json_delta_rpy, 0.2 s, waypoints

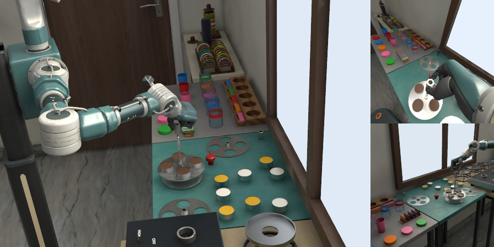R 421 -263 1012, -11 46 -88, 97 25 1, 7, tips 16 31 124, 16 61 125, 7 45 63, -10 43 56, -22 41 51. Base. Camera 23 -1631 1745, 26 85 -46, 94 -34 -9

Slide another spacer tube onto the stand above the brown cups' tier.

{"arm": {"position": {"x": 0.4, "y": 1.1, "z": -11.9}, "rotation": {"roll": 0.0, "pitch": 0.1, "yaw": 0.0}, "grip": 0.00, "thumb": {"thumb_x": 1.1, "thumb_y": 12.0, "thumb_z": -3.3}, "index": {"index_x": 1.8, "index_y": -12.1, "index_z": -3.8}, "middle": {"middle_x": 0.0, "middle_y": 0.1, "middle_z": 0.1}, "ring": {"ring_x": -0.1, "ring_y": 0.3, "ring_z": -0.4}, "little": {"little_x": 0.5, "little_y": 0.0, "little_z": 0.0}}}
